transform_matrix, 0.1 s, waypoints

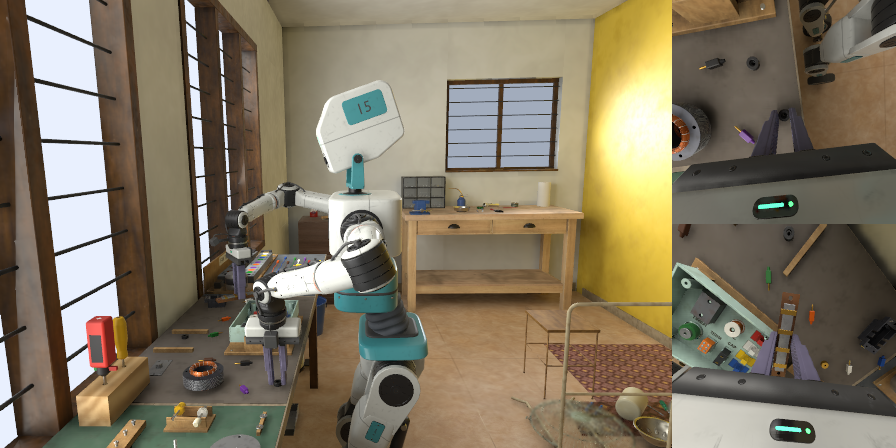R 470 -82 110, 1 0 -100, 56 -83 0, 27. L 264 326 20, 0 -21 -98, -100 -2 0, 20. Base. Camera 43 1364 576, 6 -99 -15, -100 -6 -2
right matrix: 0.827 0.563 0.008 0.470 0.563 -0.827 0.000 -0.082 0.007 0.005 -1.000 0.110; gripper: 0.027
left matrix: 0.020 -1.000 0.005 0.264 -0.978 -0.021 -0.207 0.326 0.207 -0.001 -0.978 0.020; gripper: 0.020
base: 0.000 0.000 0.000

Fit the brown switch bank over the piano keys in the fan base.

right matrix: 0.936 0.353 0.005 0.426 0.353 -0.936 -0.001 -0.074 0.004 0.003 -1.000 0.109; gripper: 0.000
left matrix: 0.020 -1.000 0.007 0.264 -0.979 -0.021 -0.203 0.326 0.203 -0.003 -0.979 0.020; gripper: 0.001
base: 0.000 0.000 0.001
